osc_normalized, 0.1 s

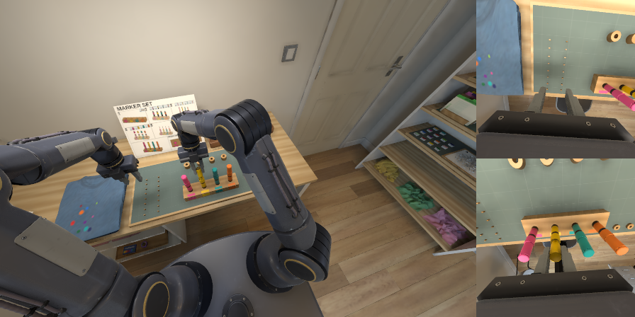R 455 38 183, -28 0 -96, 1 -100 0, 21. L 470 296 200, 0 0 -100, 1 -100 0, 39. Base. Camera 45 -19 758, 59 -17 -79, -28 -96 0

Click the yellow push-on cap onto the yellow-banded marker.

[-0.008, 0.002, 0.000, 0.000, 0.000, 0.000, 0.72, 0.000, 0.000, 0.000, 0.000, 0.000, 0.000, 0.29, 0.000, 0.000, 0.000]
